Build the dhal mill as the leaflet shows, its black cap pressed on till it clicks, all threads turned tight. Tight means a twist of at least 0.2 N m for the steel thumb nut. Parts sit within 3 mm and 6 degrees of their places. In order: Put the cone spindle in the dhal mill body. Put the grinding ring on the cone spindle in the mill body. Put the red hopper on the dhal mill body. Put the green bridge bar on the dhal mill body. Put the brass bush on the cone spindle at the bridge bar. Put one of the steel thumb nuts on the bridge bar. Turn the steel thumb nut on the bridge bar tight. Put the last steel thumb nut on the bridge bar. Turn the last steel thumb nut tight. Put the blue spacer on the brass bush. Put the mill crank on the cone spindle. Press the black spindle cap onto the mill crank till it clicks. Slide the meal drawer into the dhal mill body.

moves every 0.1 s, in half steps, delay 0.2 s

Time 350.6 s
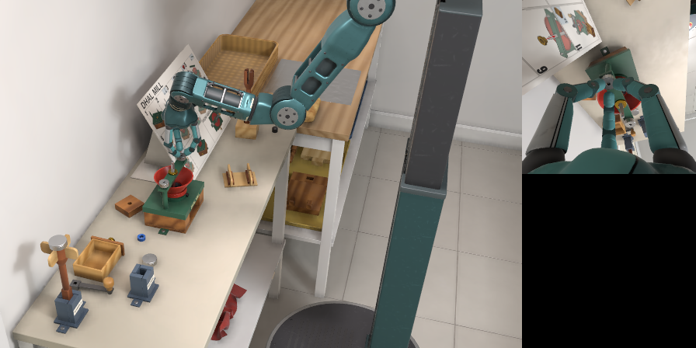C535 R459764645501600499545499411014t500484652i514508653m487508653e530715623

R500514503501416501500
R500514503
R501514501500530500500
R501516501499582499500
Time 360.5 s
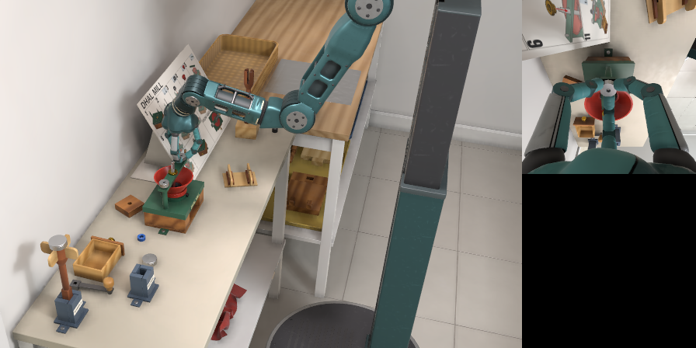C535 R459768645501600500568500426018t500482652i514508651m485509651e536718624

R500498500500548500500
R500498500500548500500
R500498500500538500500
R500498500500524500500
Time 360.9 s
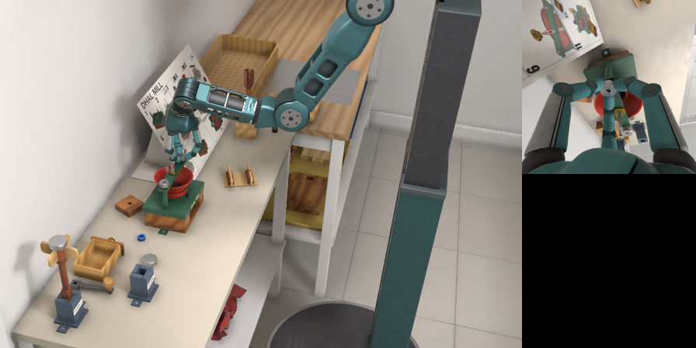C535 R459768645500600500540500408018t500482651i514508651m485509651e532716623

R501498501500518500500
R501498501500518500500
R500500500500498500500
hold
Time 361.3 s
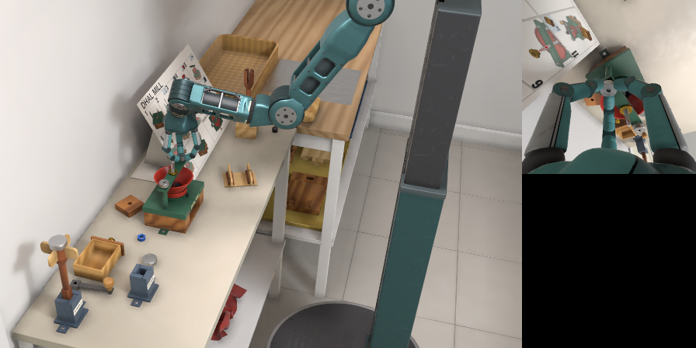C535 R459768645500600500521500402018t500482651i514508651m485509651e529714623

hold
hold
hold
Rt500531480i465480470m536480470
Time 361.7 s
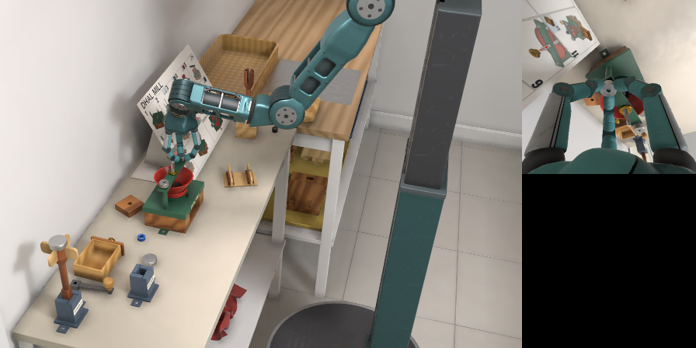C535 R459768645500600500523500403018t500482651i514508651m485509651e529715623

Rt500513494i484491491m516491491
Rt500499500i500500501m500500501
Rt500499500i501500500m499500500
Rt500499500i501501500m499501500
Rt500499499i501501499m499501499
Rt500496499i504502499m497502499
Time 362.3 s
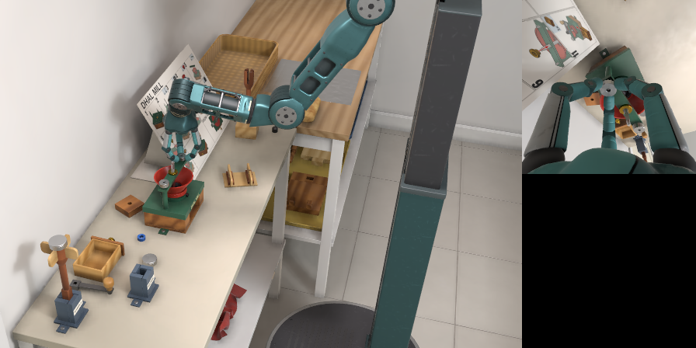C535 R459768645500600500522500403023t500480652i516509652m483510652e529715623

Rt500494500i506503500m495503500
Rt500496501i505503501
Rm497502501
hold
